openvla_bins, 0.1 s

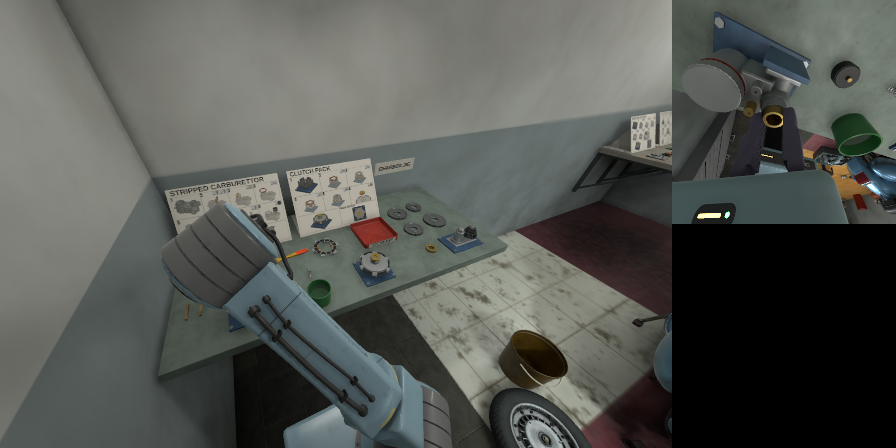R -243 192 688, 0 81 59, 51 -51 69, 21. Camera 1468, 0 -80 -60

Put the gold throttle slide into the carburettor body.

128 128 128 128 128 128 1
